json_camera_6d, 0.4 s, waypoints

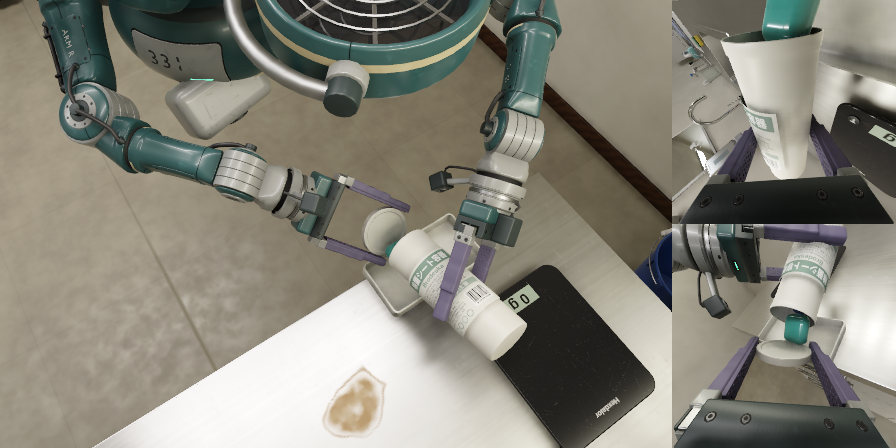R 76 13 734, 86 33 39, -40 91 11, 73. L 153 109 651, -29 95 10, 61 10 79, 62. Camera 736, 0 -44 -90
{"right": {"position": [0.076, 0.013, 0.734], "rotation": [0.317, 0.250, -0.915, -0.395, 0.912, 0.112], "gripper": 0.073}, "left": {"position": [0.153, 0.109, 0.651], "rotation": [-0.737, -0.293, 0.610, 0.610, 0.101, 0.786], "gripper": 0.062}}

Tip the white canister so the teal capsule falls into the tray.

{"right": {"position": [0.074, 0.010, 0.735], "rotation": [0.318, 0.252, -0.914, -0.394, 0.912, 0.114], "gripper": 0.064}, "left": {"position": [0.169, 0.129, 0.640], "rotation": [-0.737, -0.293, 0.609, 0.610, 0.101, 0.786], "gripper": 0.052}}
